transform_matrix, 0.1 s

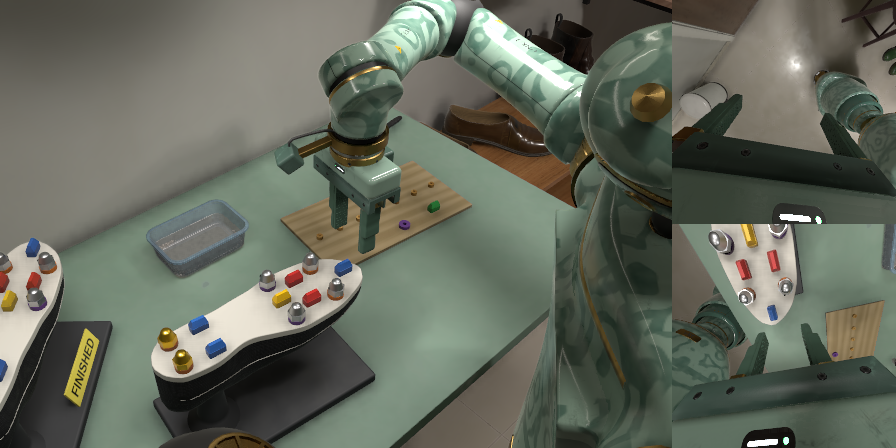R 392 -171 215, 0 1 -100, 76 -65 0, 47. L 202 580 300, 0 0 -100, 0 -100 0, 110. Base. Camera 273 466 787, 16 -74 -66, -97 -23 2
right matrix: 0.648 0.761 0.002 0.392 0.761 -0.648 0.007 -0.171 0.006 -0.003 -1.000 0.215; gripper: 0.047
left matrix: 1.000 0.000 -0.001 0.202 0.000 -1.000 -0.001 0.580 -0.001 0.001 -1.000 0.300; gripper: 0.110
base: 0.000 0.000 0.000

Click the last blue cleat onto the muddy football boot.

right matrix: 0.648 0.761 0.001 0.396 0.761 -0.648 0.007 -0.215 0.006 -0.004 -1.000 0.232; gripper: 0.064
left matrix: 1.000 0.000 0.000 0.202 0.000 -1.000 0.000 0.580 0.000 0.000 -1.000 0.301
